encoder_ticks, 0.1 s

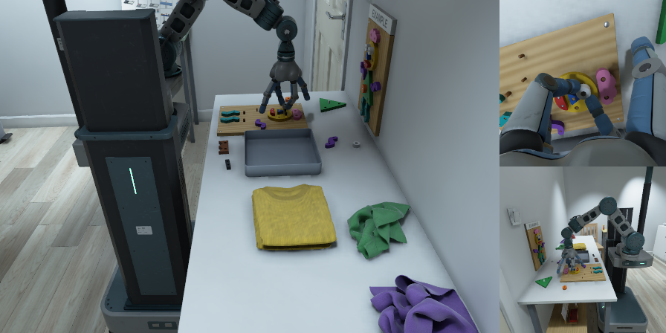R joints 8 83 31 96 0 53 57, 218 -438 58, 0 0 -100, -84 -54 0, 17, tips 0 -18 157, 98 0 156, 0 19 157, -98 0 156. Torso joints 509. Base. Camera -1126 -370 644, 84 4 -54, 3 -100 -3
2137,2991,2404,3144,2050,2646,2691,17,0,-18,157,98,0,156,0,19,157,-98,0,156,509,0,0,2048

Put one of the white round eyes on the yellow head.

2137,2992,2412,3147,2050,2635,2691,3,0,-9,152,98,0,156,0,4,150,-97,0,156,509,0,0,2048
